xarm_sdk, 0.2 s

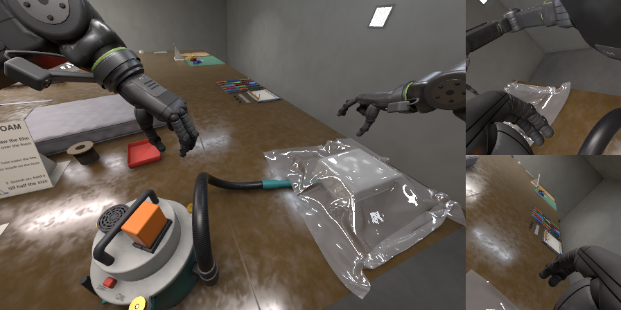R 546 -345 353, 26 5 -96, 95 19 26, 72, tips 13 -3 104, 20 81 105, 5 81 105, -9 34 56, -18 33 50. L 358 107 404, 0 0 -100, 17 99 0, 30, tips 12 -18 104, 20 -60 105, 5 -61 105, -9 -34 55, -18 -33 50. Base. Head 0 40. Camera 138 -1 573, 76 0 -65, 0 -100 0
right.set_servo_cartesian([545.9, -345.0, 352.9, 164.8, 0.0, 101.6])
right.set_gripper_position(758)
right.move_thumb(12.6, -3.2, 104.2)
right.move_index(20.1, 81.3, 105.4)
right.move_middle(4.8, 81.3, 104.9)
right.move_ring(-8.7, 34.1, 55.5)
right.move_little(-18.1, 32.6, 49.7)
left.set_servo_cartesian([357.9, 107.4, 404.1, -179.9, -0.2, 170.1])
left.set_gripper_position(318)
left.move_thumb(12.5, -17.8, 104.2)
left.move_index(19.7, -60.5, 105.5)
left.move_middle(5.3, -60.6, 105.1)
left.move_ring(-8.6, -33.7, 55.2)
left.move_little(-18.4, -32.9, 49.7)
base.move(0.0, 0.0, 0.0)
head.move(0.0, 40.1)

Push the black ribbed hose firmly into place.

right.set_servo_cartesian([546.3, -344.7, 352.4, 164.8, 0.0, 101.6])
right.set_gripper_position(759)
right.move_index(20.1, 81.4, 105.4)
right.move_middle(4.8, 81.4, 104.9)
right.move_ring(-8.7, 34.2, 54.8)
right.move_little(-17.7, 32.5, 49.1)
left.set_servo_cartesian([357.9, 106.5, 362.8, -180.0, 0.2, 170.1])
left.set_gripper_position(319)
left.move_thumb(12.6, -17.7, 104.2)
left.move_index(19.8, -60.2, 105.4)
left.move_middle(5.3, -60.8, 105.1)
left.move_ring(-8.0, -33.7, 55.3)
left.move_little(-18.1, -32.3, 49.8)
base.move(-0.1, -0.1, 0.0)
